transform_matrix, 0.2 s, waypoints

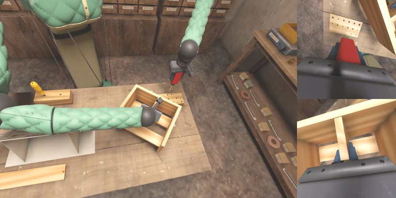R 722 140 129, -28 57 -77, 89 46 2, 16. L 656 331 231, 0 1 -100, -42 -91 0, 42. Base. Camera 950 -181 868, -35 39 -85, 58 80 13
right matrix: -0.365 0.888 -0.280 0.722 0.677 0.459 0.575 0.140 0.639 0.020 -0.769 0.129; gripper: 0.016
left matrix: 0.907 -0.422 -0.002 0.656 -0.422 -0.907 0.005 0.331 -0.004 -0.004 -1.000 0.231; gripper: 0.042
base: 0.000 0.000 0.000

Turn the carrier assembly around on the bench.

right matrix: -0.351 0.890 -0.291 0.728 0.683 0.456 0.571 0.147 0.641 0.002 -0.768 0.105; gripper: 0.000
left matrix: 0.907 -0.422 -0.002 0.656 -0.422 -0.907 0.006 0.330 -0.004 -0.005 -1.000 0.232; gripper: 0.032
